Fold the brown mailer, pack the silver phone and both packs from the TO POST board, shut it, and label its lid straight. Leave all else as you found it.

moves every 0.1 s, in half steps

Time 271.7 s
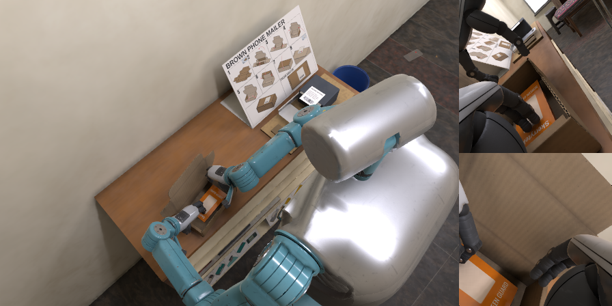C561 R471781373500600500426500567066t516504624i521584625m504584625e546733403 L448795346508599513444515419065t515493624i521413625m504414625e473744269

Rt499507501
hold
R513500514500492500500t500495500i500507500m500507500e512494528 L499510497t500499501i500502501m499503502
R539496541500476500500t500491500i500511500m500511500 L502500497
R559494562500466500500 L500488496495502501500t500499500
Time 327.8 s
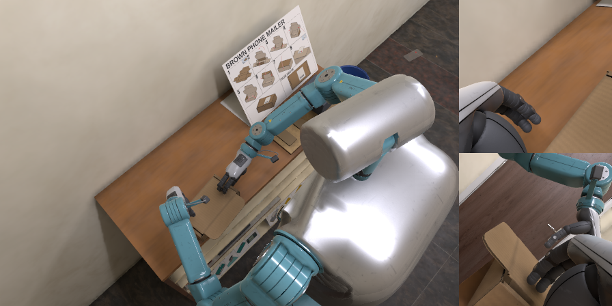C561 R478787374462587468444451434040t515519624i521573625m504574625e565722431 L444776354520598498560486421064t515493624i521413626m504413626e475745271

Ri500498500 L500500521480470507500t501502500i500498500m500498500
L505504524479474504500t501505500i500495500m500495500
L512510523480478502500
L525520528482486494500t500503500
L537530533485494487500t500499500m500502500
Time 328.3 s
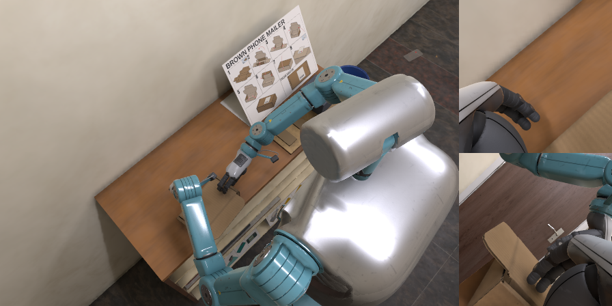C561 R478787374462587468444451434040t515519624i521574625m504574625e565722431 L446778360520597485575475439074t515497624i521409626m504409626e475747286

L538534527487500486500t500497500i500499500m500501500
R499500502 L530530515492502491500t500490500i500504500m500503499
R502490504497500494500 L521526503498500499500t500498500i500502500m500502500
R505478507491500488500t500503500i500497500m500498500 L515520495505500507500i500502499
R509470505491500488500t501503500i500498500m500499500 L508512493508500507500i500501499
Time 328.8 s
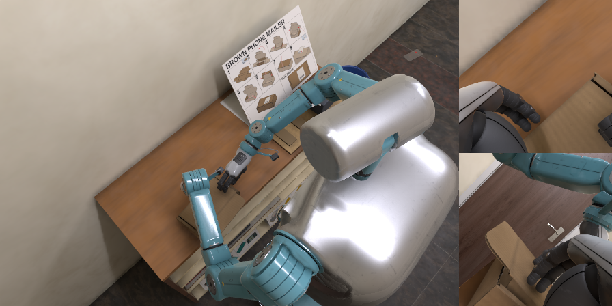C561 R479785375466587465441451435039t515519625i521573625m504574625e564719432 L454785363525595480574468441066t515492624i521411626m504412625e479748290

R512470500498498492500t501514498i500492499m500496499 Li500501500
R520470486512498500500t502525493i499485496m500492497
R528470472524498507500t500499500i500499500m500499500
R533470463530496513500t499491502m500500501 Lt500501500
R534470462531496514500t499488503
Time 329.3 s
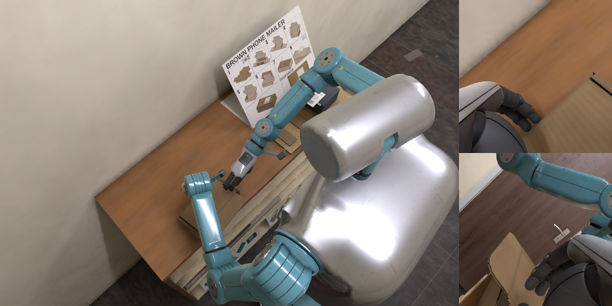C561 R485777371465591476443459429025t515529623i521566625m504570625e563707438 L454785363524595482575470441067t515493624i521412626m504412626e480749288

R534470462531496514500i500503501
R533472466531496511500 Lt500502500
R523484481521496508500
R508494493508498502500
hold
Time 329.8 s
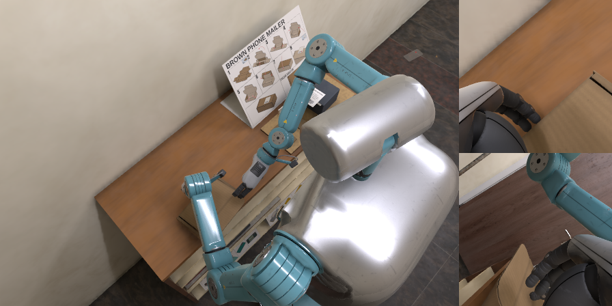C561 R491772365458590494448471420030t515525624i521569626m504570625e555694438 L454785363524595482575470441068t515494624i521412626m504412626e480749288

hold
hold
Rt503501500i500503500
Rt526513498i501518500m499510503
Rt546533487i503549491m499533504 Lt499500500
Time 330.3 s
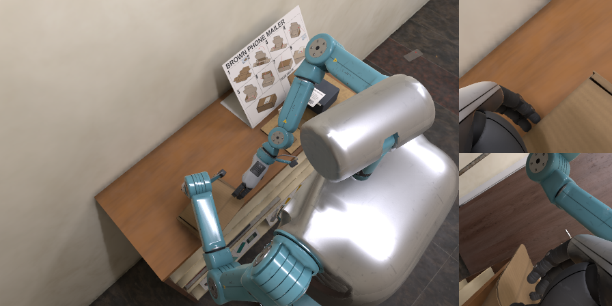C561 R491772365458591494448471420033t532531624i522582626m504576627e555694438 L454785363524595482575470441068t515495624i521412626m504412626e480749288

Rt546550470i504557481m500564491
Rt522559458i504549474m501562481
Rt495549462i503525482m501540480 Lt500499500
Rt486528478i502511490m500516488
Rt492509494i499499501m500509492
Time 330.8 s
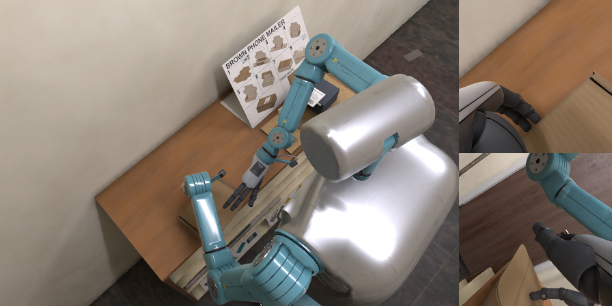C561 R491772365458591494448471420028t560601575i527641600m504647609e555694438 L454785363524595482575470441068t515495624i521412626m504412626e480749288

Rt498495505i494479517m499487509
Rt495480512i491447528m499435517
Rt484467512i492422520m501402487
Rt472458502i497433507m503421458
Rt471462495i500463498m502464455 Lt500499500
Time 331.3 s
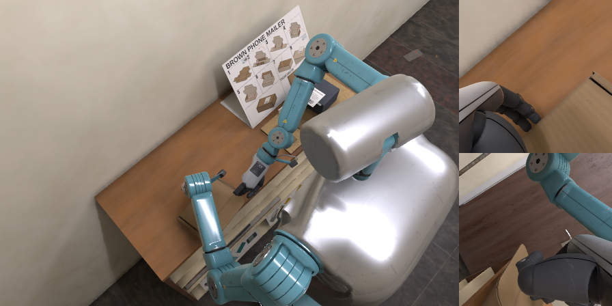C561 R491772365458591494448471420000t537563587i517558627m505547590e555694438 L454785363524595482575470441068t515495624i521412626m504412626e480749288

Rt480477493i501487497m501492478
Rt491490496m500498493
Rt495497496i500496499m500500496
R489504482502500501500t497498498 L501502498501500505500i500501500m500501500
R466510448502500504500t499499498i500499500e441508461 L504506498509500512500
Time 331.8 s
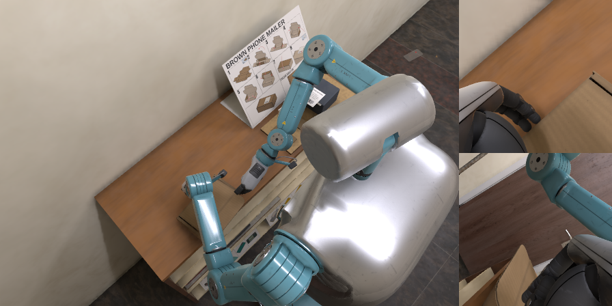C561 R489773362457590495448471420000t521544581i517549625m506544575e553695437 L454785363522596483575473440067t515495624i521412626m504412626e480749288

R448514419506500506500t499499499i500499500m500500499e422524439 L504508498511502513500t500498500
R440514408505502507500e429540431 L504506498
R452516419503502506500e453552438 L503504499502500504500
R470520448502500504500e480550458
R487524471e500544477
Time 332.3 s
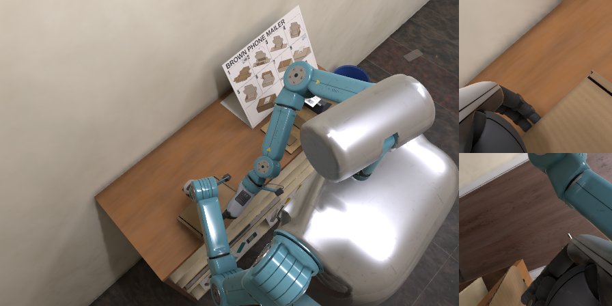C561 R477777344454589498449472419000t521544581i517547624m506544574e539704423 L455786363517598487576479439066t515494624i521413626m504413626e482750284

R498526487
R503528495
R504528498
R503526499 Lt501499501
R503524499
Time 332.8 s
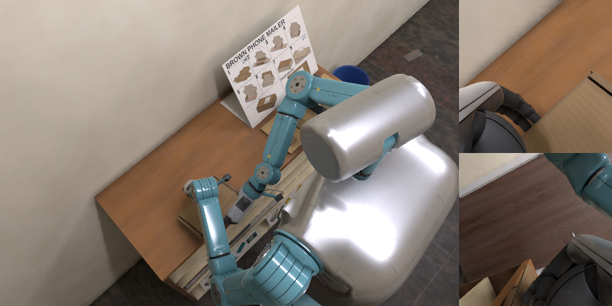C561 R478784342453588498449471419000t521544581i517547624m506544574e541712420 L455786363517598487576479439066t515494625i521413626m504413626e482750284

R503524499
R501524498 Lt501499500
R500524500 Lt500500499
R499526502
R498524503
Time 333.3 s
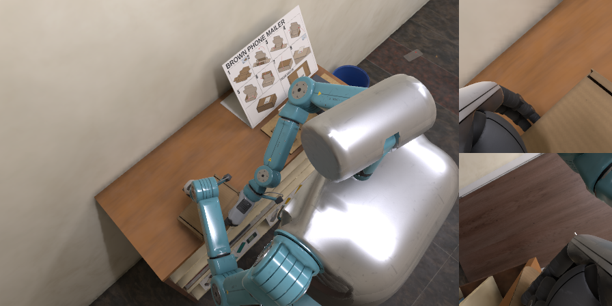C561 R478789342453588498450471419000t521544581i517547624m506544574e543717418 L455786362517598487576479439068t515496624i521413626m504413626e482750284

R498516503i500502501
Lt501497500
hold
hold
Lt500498501
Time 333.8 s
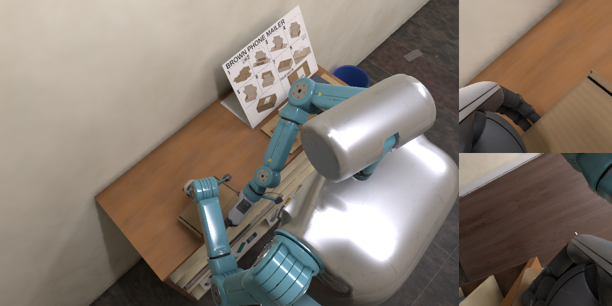C561 R478790342453588498450471419000t521544581i517548625m506544574e543718418 L455786363517598487576479439066t515494624i521413626m504413626e482750284

R499510502
R499516502
R500522500
R500524500 Lt500499500
R499524502i500499500
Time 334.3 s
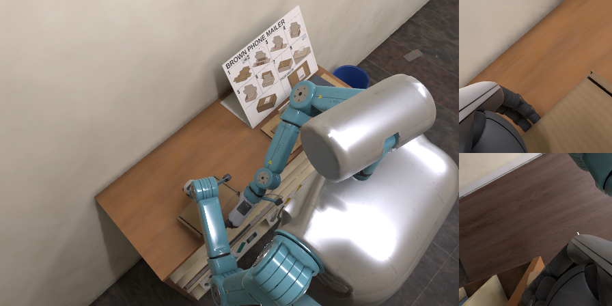C561 R478793342453588497450471419000t521544581i517549625m506544574e544720417 L455786363517598487576479439065t515493625i521413626m504413626e482750284

R498524503
R497524505
R494524506i500499500 Lt500500499
R492518507502502501500
R493512505i499500500 Lt500501500
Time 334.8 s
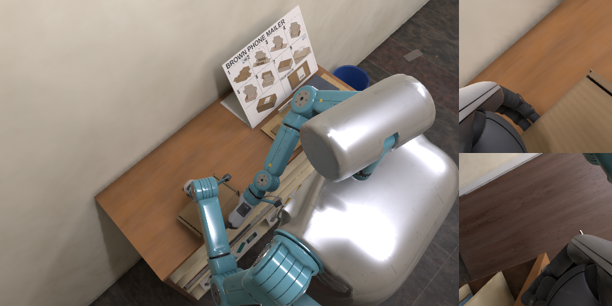C561 R478798343453588498449471419000t521544580i517547624m506544574e546724415 L455786363517598487576479439065t515493624i521412626m504412626e482750284

R494510506i499501500
R494506506
R495504504t500501500
Lt500501500
hold
Ri499503501 Lt500502500
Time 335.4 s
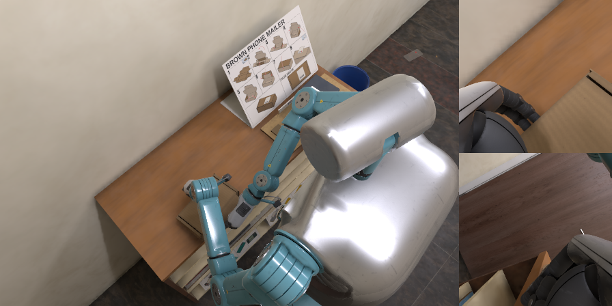C561 R477799343453588499449472419000t521544580i518546624m506544574e546725414 L455786363517598487576479439066t515493624i521412626m504412626e482750284

L497498501493500492500i499500499m501500499
Ri499503501 L494494503483500481500
Ri499503501 L492492507478500474500
L491490508478500471500i500501500m500501500
R495496504t500499501 L491490508478500471500e460470553
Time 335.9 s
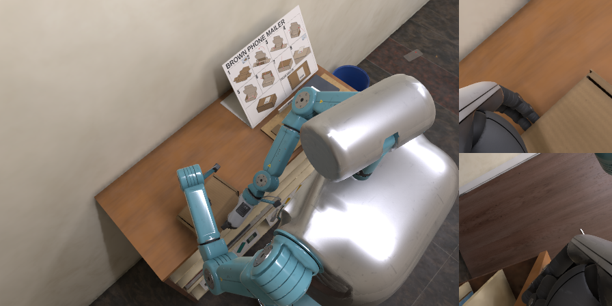C561 R477799343453588499449472419000t521545580i517549625m506544574e546725414 L454784363535589472570455444069t515495624i521411625m505411625e477747294

R491488508 L491492508478500471500t500499500e451462548
R488480509 L489492507476500470500i500502501e451458548
R488476509i499500500 L492494507476500470500m500503501e458454549
R490474510e484470512 L495496504483500478500i500505501e472466537
R490474510 L500498500493500489500m500506501
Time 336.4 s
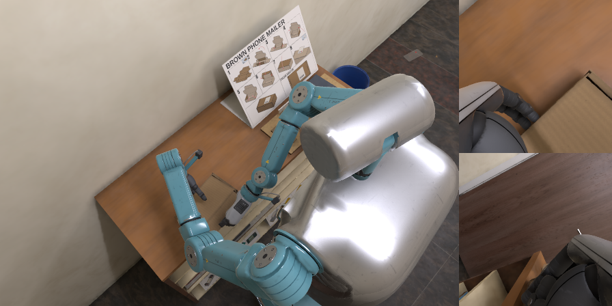C561 R476794344453588498449471419000t522545580i517548625m506544574e544721416 L451782365554573457557431454071t515494624i521408625m504408626e466736307

R488474509t499499501 Li501507501m500507500
R487476511 Lm500508500
R486476513t499499501 Li501507500
R486478513 Li500507500m499507499
R485478514
